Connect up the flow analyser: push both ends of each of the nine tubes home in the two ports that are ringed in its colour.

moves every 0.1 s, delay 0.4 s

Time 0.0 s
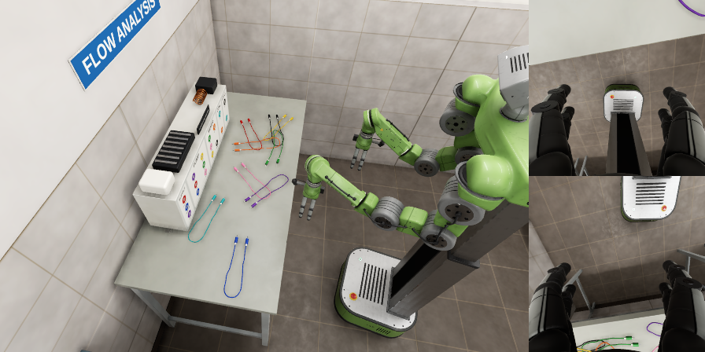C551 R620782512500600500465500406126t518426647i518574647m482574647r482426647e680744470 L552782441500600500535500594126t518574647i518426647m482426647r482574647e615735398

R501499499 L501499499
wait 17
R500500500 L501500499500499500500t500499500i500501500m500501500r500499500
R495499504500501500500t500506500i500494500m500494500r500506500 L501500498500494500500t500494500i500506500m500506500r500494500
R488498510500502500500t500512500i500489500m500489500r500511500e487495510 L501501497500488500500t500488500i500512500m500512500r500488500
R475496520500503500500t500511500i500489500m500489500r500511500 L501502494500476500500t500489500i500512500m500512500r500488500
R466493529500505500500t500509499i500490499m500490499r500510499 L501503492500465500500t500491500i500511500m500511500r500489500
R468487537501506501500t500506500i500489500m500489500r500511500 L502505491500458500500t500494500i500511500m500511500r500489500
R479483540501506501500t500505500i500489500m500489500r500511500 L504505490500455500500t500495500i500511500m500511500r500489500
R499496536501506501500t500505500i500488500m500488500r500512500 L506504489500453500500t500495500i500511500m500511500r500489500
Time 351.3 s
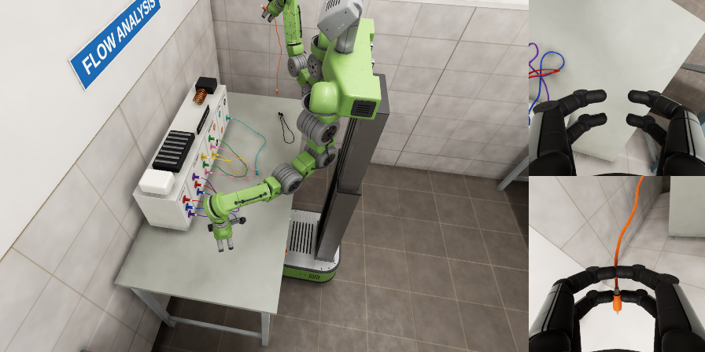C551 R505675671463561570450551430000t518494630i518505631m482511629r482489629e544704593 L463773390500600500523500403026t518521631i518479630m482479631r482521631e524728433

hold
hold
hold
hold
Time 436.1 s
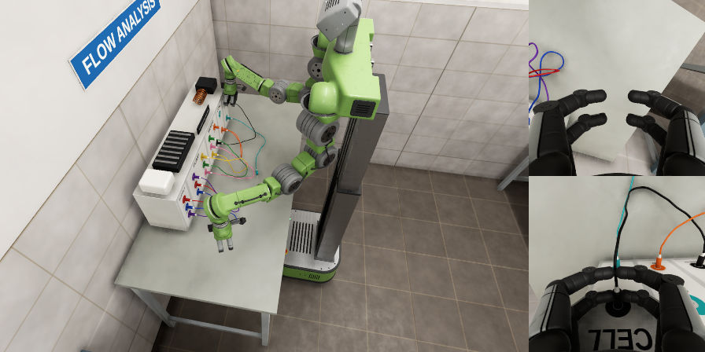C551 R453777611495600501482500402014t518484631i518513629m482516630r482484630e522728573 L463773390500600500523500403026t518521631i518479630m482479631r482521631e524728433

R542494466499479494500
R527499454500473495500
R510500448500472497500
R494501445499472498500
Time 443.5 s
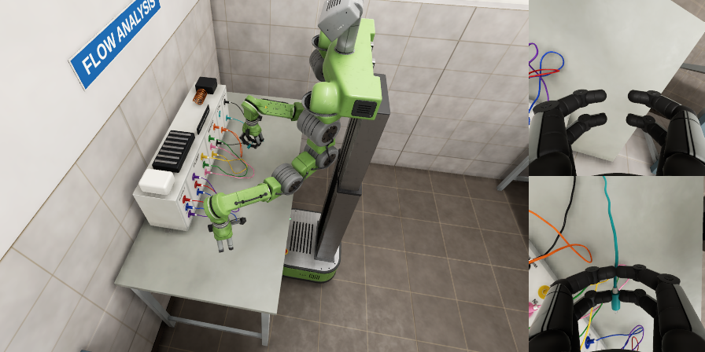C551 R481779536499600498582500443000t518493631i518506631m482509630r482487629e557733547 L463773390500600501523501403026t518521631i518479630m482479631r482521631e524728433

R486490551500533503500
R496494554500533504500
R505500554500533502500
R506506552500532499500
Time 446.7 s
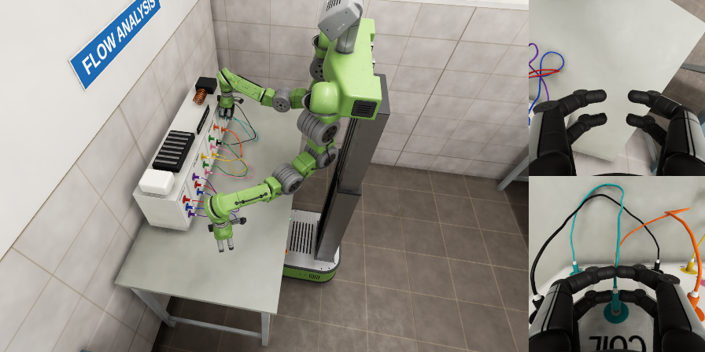C551 R449778583496600500484500401000t518493631i518505631m482509630r482487629e524731561 L463773390500600501523501403026t518521631i518479630m482479631r482521631e524728433

R485496504
hold
hold
hold
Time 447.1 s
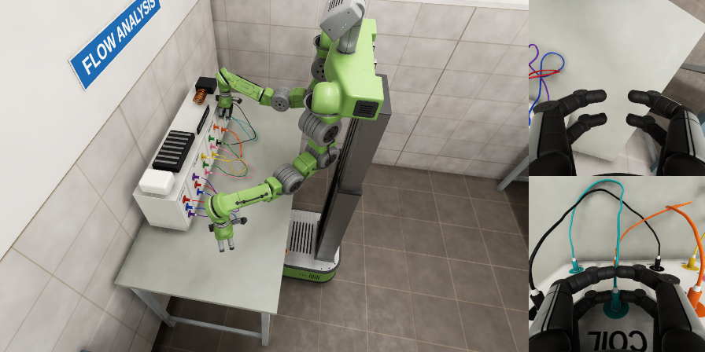C551 R448778583495600501483500401000t518493631i518505631m482509630r482487629e522731561 L464772390500600501523501403026t518521631i518479630m482479631r482521631e524728433

R493497502
R500498501
R503499500
R506499499499500499500
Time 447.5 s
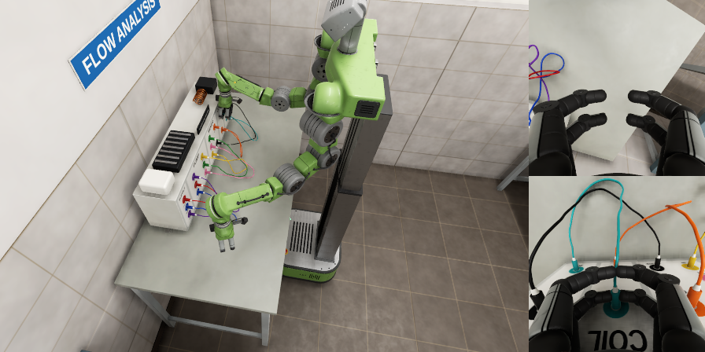C551 R447778583495600501483500401000t518493631i518505631m482509629r482487629e521731561 L465772389499600501523501403026t518521631i518479630m482479631r482521631e524728433

hold
hold
hold
hold
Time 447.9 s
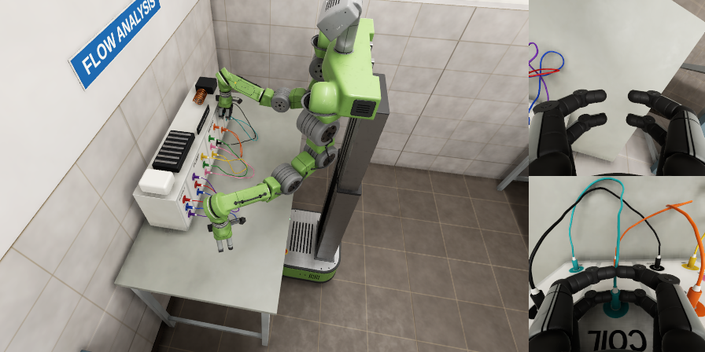C551 R447778583494600501484500401000t518493631i518505631m482508630r482487629e524732561 L463773390500600500523500403026t518521631i518479630m482479631r482521631e524728433

Rt500527473i500462457
R503499500t500519482i500470471m500472476r500530477
Rt500502494i500493491m500492493r500511493
R505498500t500488499i500513498m500510500r500494500
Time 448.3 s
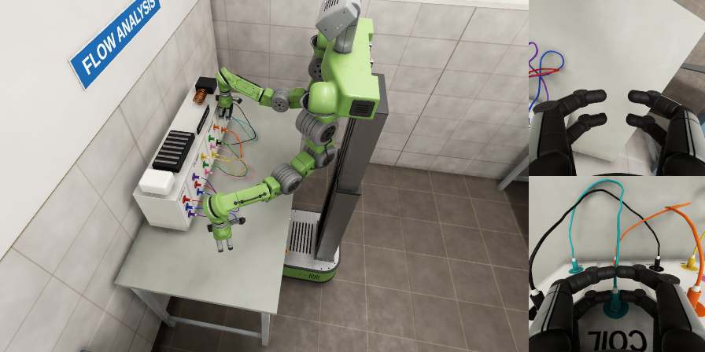C551 R448778583495600501484500401000t518493631i518505631m482508630r482487629e523731561 L463773390500600500523500403026t518521631i518479630m482479631r482521631e524728433

R508495499t500485501i500517499m500513501r500491501
R515491498t500485502i500519502m500514502r500490502
R528487496t500494500i500509501m500508501r500494501
R541486496t500500499i500502500m500502500r500499500
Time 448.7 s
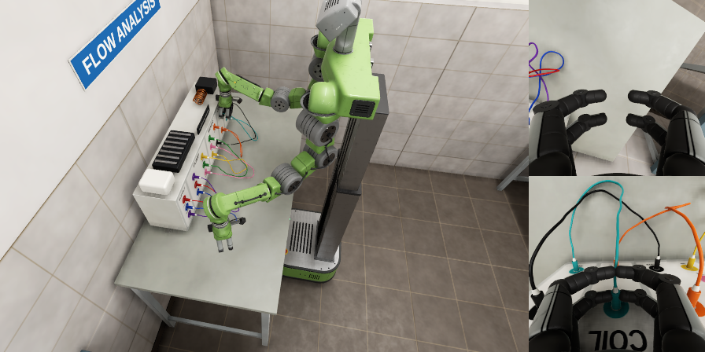C551 R448777583495600501483500401000t518490629i518506629m482511629r482486629e524731561 L463773390500600501523500403026t518521631i518479630m482479631r482521631e524728433

R549489505500506497500t500502500i500499500m500499500r500501500
R551493518499512494500
R544498533499516495500
R536500545499517497500
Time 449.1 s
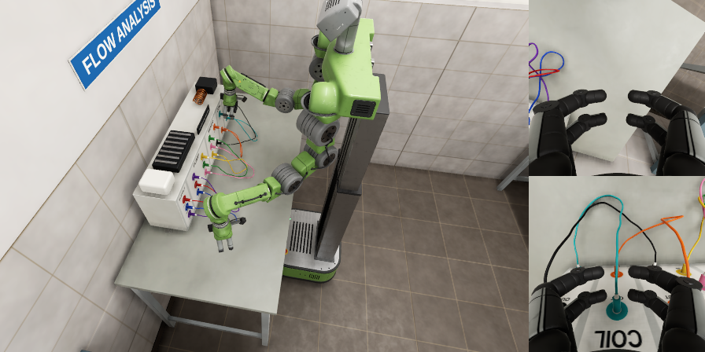C551 R458773582494600501483500401029t518477630i518522630m482523631r482478631e533732559 L463773390500600501523500403026t518521631i518479630m482479631r482521631e524728433

R533501551499516498500
R534500551500516499500
R536500549501516500500
R538500547501517500500
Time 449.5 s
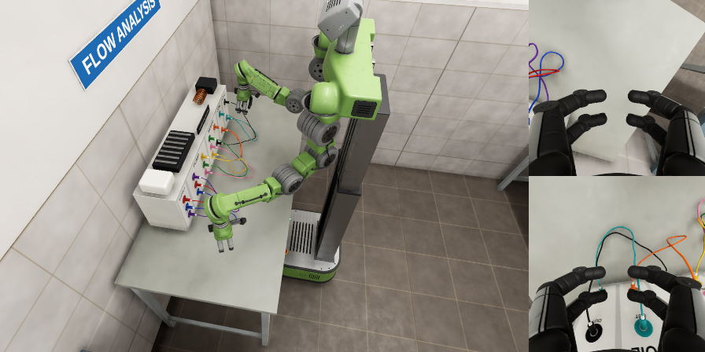C551 R476771594499600500464500407027t518479631i518521630m482521631r482479631e542731560 L463773389500600501523501403026t518521631i518479630m482479631r482521631e524728433

R541500543500517499500
R543500539500516499500
R543500533501515499500
R540501527501513500500
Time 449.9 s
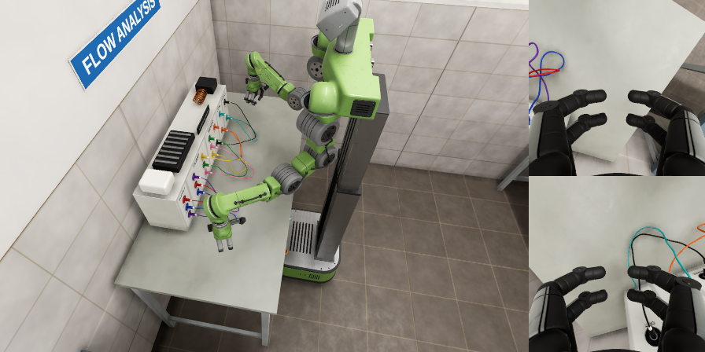C551 R490771614499600500444499417027t518479631i518521630m482521631r482479631e546731565 L463773390500600501523500403026t518521631i518479630m482479631r482521631e524728433

R527500521501510500500e507497505
R514500516501506499500
R505499509501503499500
hold
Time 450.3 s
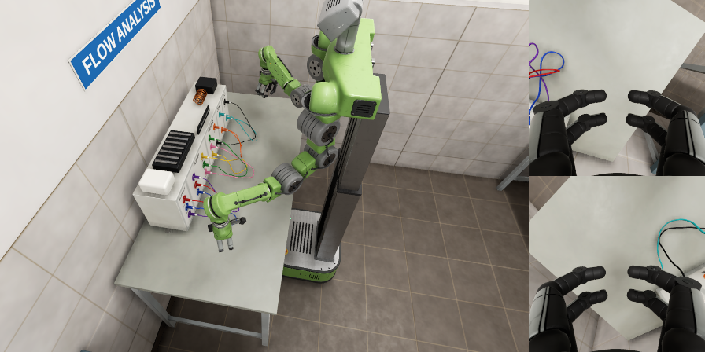C551 R508771629500600500427499432027t518479631i518521630m482521631r482479631e551732569 L463773390500600501523501403026t518521631i518479630m482479631r482521631e524728433

hold
R501500499500500500500
hold
hold
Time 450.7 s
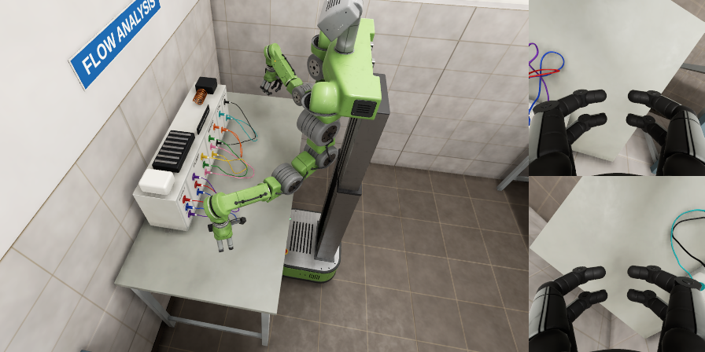C551 R511771633500600500423500436027t518479631i518521630m482521631r482479631e551731571 L463773390500600500523500403026t518521631i518479630m482479631r482521631e524728433

hold
hold
hold
hold
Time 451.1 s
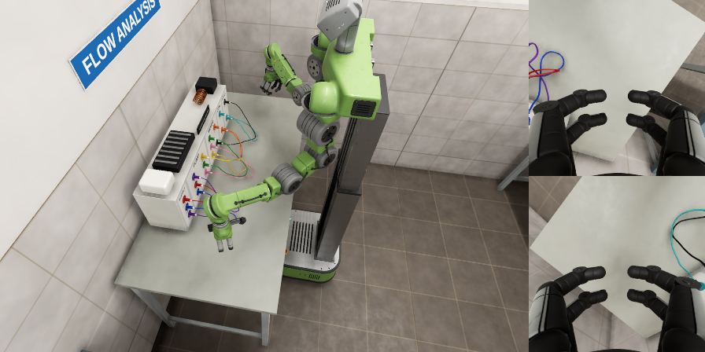C551 R511772633500600500423500436027t518479631i518521630m482521631r482479631e551731571 L463773390500600500523500403026t518521631i518479630m482479631r482521631e524728433

hold
hold
hold
hold
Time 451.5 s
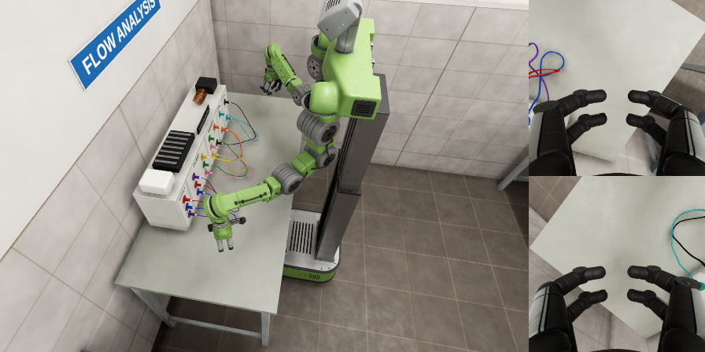C551 R511772633500600500423500436027t518479631i518521630m482521631r482479631e551731571 L463773390500600500523500403026t518521631i518479630m482479631r482521631e524728433

done
